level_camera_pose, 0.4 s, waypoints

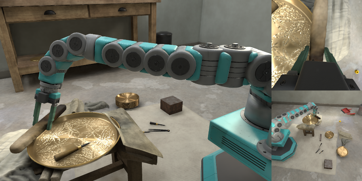R -376 420 661, -28 93 -24, -95 -24 19, 48. Camera 757, -1 40 92, 100 3 0
R406605415472593476405476519048

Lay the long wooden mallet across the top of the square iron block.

R410594419472593476405476519038
